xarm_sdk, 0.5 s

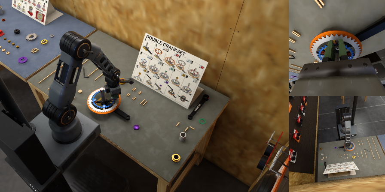R 397 -20 75, 0 0 -100, -51 -86 0, 14. Base. Camera -302 -723 1273, 51 36 -78, 58 -82 0
arm.set_servo_cartesian([397.5, -19.8, 74.8, -180.0, -0.2, -30.8])
arm.set_gripper_position(122)
base.move(0.0, 0.0, 0.0)

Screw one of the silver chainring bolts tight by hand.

arm.set_servo_cartesian([400.3, -10.7, 75.4, -180.0, -0.2, 8.5])
base.move(-0.2, 0.0, 0.0)
